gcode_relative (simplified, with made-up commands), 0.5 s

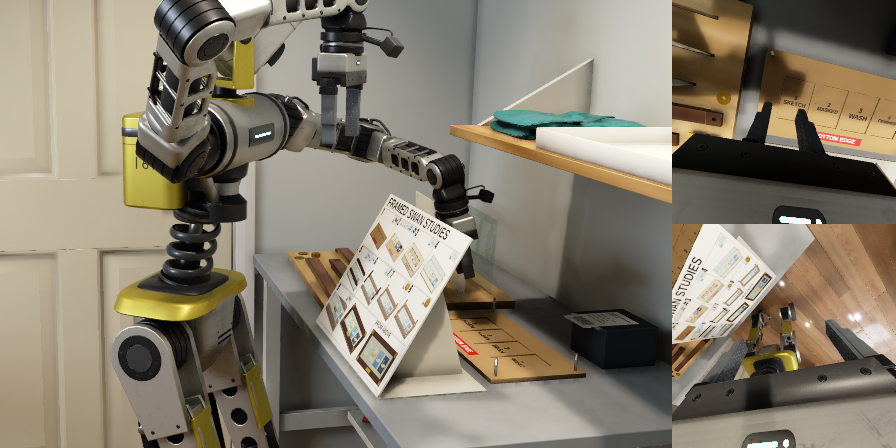R 303 -157 435, 0 0 -100, 0 -100 0, 110. L 426 336 113, 22 13 -97, 51 -86 0, 34. Base. Camera 743 -1606 600, -29 94 -20, 95 30 3

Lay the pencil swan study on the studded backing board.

T2 G91 G1 X-62.2 Y76.3 Z21.0 A10.6 B-17.3 C-2.2 S72.9
